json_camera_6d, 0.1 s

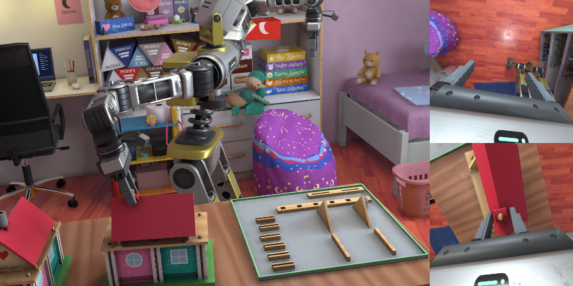R -203 128 1278, 32 88 36, 4 37 -93, 37. L 410 -383 2167, 6 93 36, -24 37 -90, 110. Base. Camera 1608, -6 -93 -36
{"right": {"position": [-0.203, 0.128, 1.278], "rotation": [0.948, -0.306, -0.084, 0.035, 0.365, -0.930], "gripper": 0.037}, "left": {"position": [0.410, -0.383, 2.167], "rotation": [0.968, 0.034, -0.249, -0.244, 0.367, -0.898], "gripper": 0.110}, "base": [0.000, 0.000, 0.000]}

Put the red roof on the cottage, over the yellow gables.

{"right": {"position": [-0.202, 0.129, 1.278], "rotation": [0.948, -0.306, -0.084, 0.035, 0.365, -0.930], "gripper": 0.042}, "left": {"position": [0.410, -0.384, 2.166], "rotation": [0.968, 0.034, -0.249, -0.244, 0.367, -0.898], "gripper": 0.110}, "base": [0.000, 0.000, 0.000]}
